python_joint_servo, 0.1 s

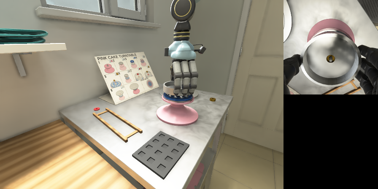R joints 25 39 31 117 -36 33 -113, 635 0 149, 1 0 -100, -81 59 -1, 121, tips 0 -73 176, 30 65 178, 0 72 179, -30 66 178. Torso joints 634. Base. Camera 311 463 315, 73 -58 -35, -63 -77 -4
arm.servo_j([0.441, 0.674, 0.545, 2.049, -0.634, 0.580, -1.965])
arm.gripper.move(0.121)
arm.move_thumb(0.000, -0.073, 0.176)
arm.move_index(0.030, 0.065, 0.178)
arm.move_middle(0.000, 0.072, 0.179)
arm.move_ring(-0.030, 0.066, 0.178)
torso.move(0.634)
base.move(0.000, 0.000, 0.000)

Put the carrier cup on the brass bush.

arm.servo_j([0.435, 0.682, 0.537, 2.050, -0.641, 0.570, -1.959])
arm.gripper.move(0.106)
arm.move_thumb(0.000, -0.051, 0.177)
arm.move_index(0.030, 0.052, 0.179)
arm.move_middle(0.000, 0.061, 0.180)
arm.move_ring(-0.030, 0.053, 0.179)
